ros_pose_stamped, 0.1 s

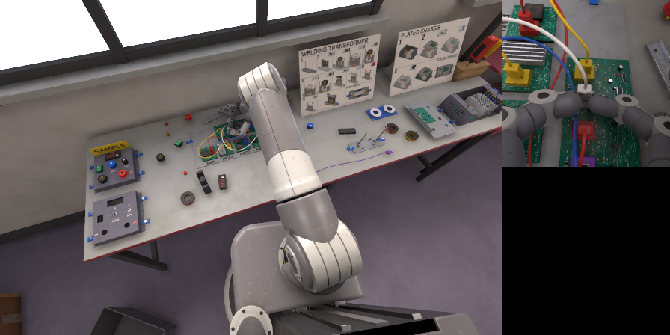R 689 156 40, -10 74 -67, 98 17 4, 7, tips 0 -17 160, 30 95 176, 0 13 161, -30 95 176. Base. Camera 5 148 852, 49 -7 -87, -13 -99 0
pose: {position: {x: 0.6893, y: 0.1557, z: 0.0403}, orientation: {x: -0.582, y: -0.703, z: -0.276, w: 0.302}}
gripper: {position: 0.0065}
thumb: {thumb_x: 0.0000, thumb_y: -0.0173, thumb_z: 0.1595}
index: {index_x: 0.0303, index_y: 0.0949, index_z: 0.1759}
middle: {middle_x: 0.0000, middle_y: 0.0126, middle_z: 0.1610}
ring: {ring_x: -0.0303, ring_y: 0.0949, ring_z: 0.1759}
base: {forward: 0.0000, left: 0.0000, turn_left: 0.000}

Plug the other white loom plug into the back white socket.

pose: {position: {x: 0.6895, y: 0.1568, z: 0.0427}, orientation: {x: -0.582, y: -0.704, z: -0.275, w: 0.301}}
gripper: {position: 0.0000}
thumb: {thumb_x: 0.0000, thumb_y: 0.0029, thumb_z: 0.1459}
index: {index_x: 0.0303, index_y: 0.0950, index_z: 0.1758}
middle: {middle_x: 0.0000, middle_y: -0.0170, middle_z: 0.1400}
ring: {ring_x: -0.0303, ring_y: 0.0950, ring_z: 0.1759}
